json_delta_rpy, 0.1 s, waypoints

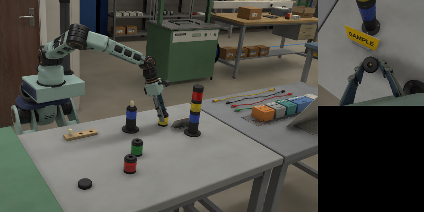R 530 372 52, 29 23 -93, 60 -80 -1, 49. Camera 1756 -725 787, -70 61 -39, 63 78 8

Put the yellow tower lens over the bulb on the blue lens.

{"arm": {"position": {"x": -3.7, "y": -27.0, "z": 61.8}, "rotation": {"roll": 0.0, "pitch": -0.1, "yaw": 7.8}, "grip": 0.29}}
